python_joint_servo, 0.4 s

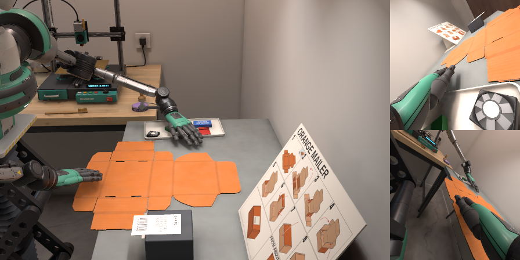R joints 21 79 -77 138 4 -16 38, 228 -102 848, 11 22 -97, 50 83 24, 30, tips 56 104 74, 27 143 97, 4 154 102, -18 145 97, -40 124 84. L joints 37 52 -50 68 123 -46 -80, 531 271 828, 15 -28 -95, -54 78 -32, 29, tips 55 -104 74, 27 -144 97, 5 -153 102, -18 -144 97, -40 -122 87. Torso joints 329. Base. Camera 610 -1205 1571, -1 91 -41, 100 1 -1
right.servo_j([0.374, 1.382, -1.350, 2.404, 0.070, -0.276, 0.666])
right.gripper.move(0.030)
right.move_thumb(0.056, 0.104, 0.074)
right.move_index(0.027, 0.143, 0.097)
right.move_middle(0.004, 0.154, 0.102)
right.move_ring(-0.018, 0.145, 0.097)
right.move_little(-0.040, 0.124, 0.084)
left.servo_j([0.642, 0.902, -0.874, 1.186, 2.151, -0.794, -1.399])
left.gripper.move(0.029)
left.move_thumb(0.055, -0.104, 0.074)
left.move_index(0.027, -0.144, 0.097)
left.move_middle(0.005, -0.153, 0.102)
left.move_ring(-0.018, -0.144, 0.097)
left.move_little(-0.040, -0.122, 0.087)
torso.move(0.329)
base.move(0.000, 0.000, 0.000)

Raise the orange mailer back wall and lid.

right.servo_j([0.297, 1.297, -1.346, 2.295, -0.035, -0.195, 0.646])
right.gripper.move(0.029)
right.move_index(0.027, 0.143, 0.098)
right.move_middle(0.004, 0.153, 0.102)
right.move_little(-0.040, 0.124, 0.085)
left.servo_j([0.746, 0.720, -0.830, 0.849, 2.178, -1.026, -1.663])
left.move_middle(0.004, -0.152, 0.103)
left.move_little(-0.040, -0.124, 0.085)
